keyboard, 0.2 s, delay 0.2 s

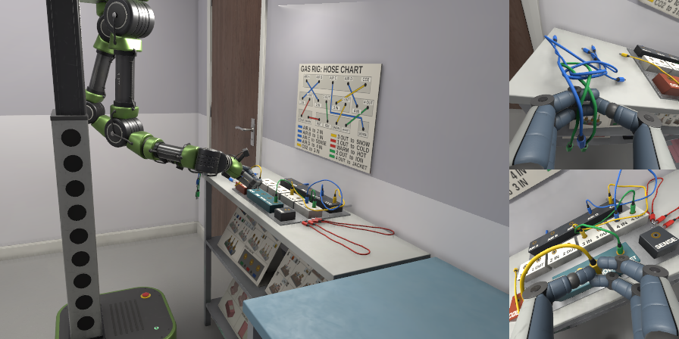R 28 387 1361, 80 54 26, 15 24 -96, 0, tips 0 -7 129, 12 12 133, -12 0 128. L -202 443 1737, 89 40 22, 32 -19 -93, 0, tips 0 4 129, 12 -2 131, -12 -3 130. Base. Camera 1334, 1 24 97, 100 -3 0

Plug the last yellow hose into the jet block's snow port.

R> s1
